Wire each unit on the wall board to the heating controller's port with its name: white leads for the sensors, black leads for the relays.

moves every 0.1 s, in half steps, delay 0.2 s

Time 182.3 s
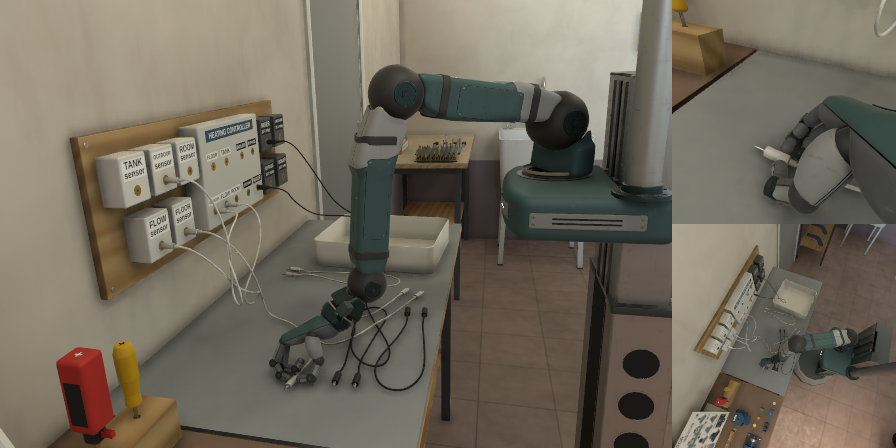C517 R470643470481584449407500536002t517533607i519558608m507543574e524514493

Rt501503498i501496497m500500497
Rt501505497i501494496
Rm500500497
Rt501506498i501494498m500500497
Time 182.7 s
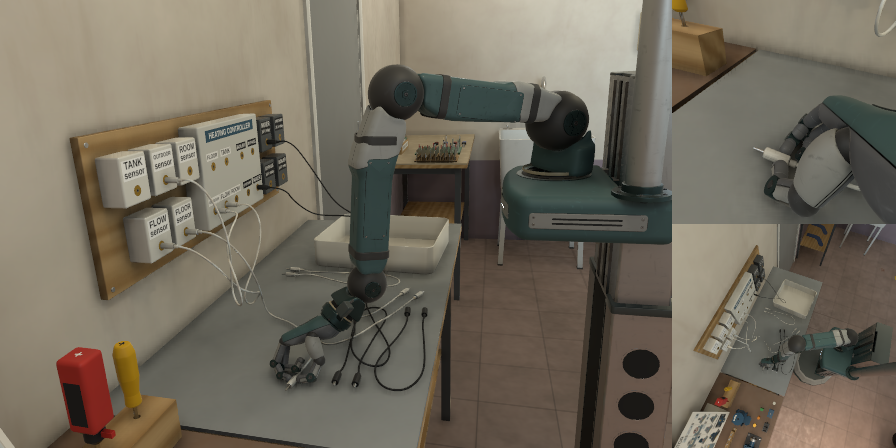C517 R470643470481584449407500536001t518534606i519557608m507544573e524514493

Ri501494497m500500497
Rt500503499i500496498m500500497
Rt500502499i500497498m500500497
Rm500500497
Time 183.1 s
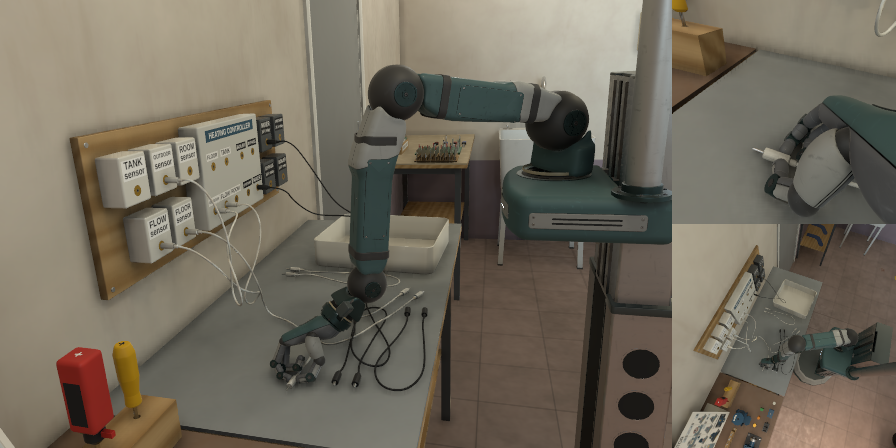C517 R470643470481584449407500536000t518535606i519556608m507544569e524514493

hold
R500496500m500501498
R500488500
R500468500
